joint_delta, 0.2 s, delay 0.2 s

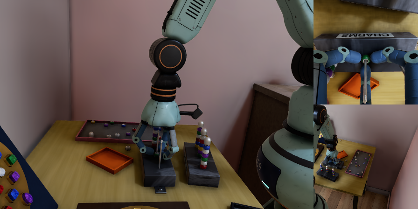R joints -11 24 125 -5 23 -56, 364 75 858, 0 -1 -100, 32 95 -1, 19, tips 0 -17 132, 15 9 132, -15 9 133. Torso joints 271. Base. Camera 344 601 1150, 6 -95 -29, -99 -9 9

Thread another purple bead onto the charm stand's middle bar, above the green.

R499415492513593481500t500500500i500500500m500500500 B500500500
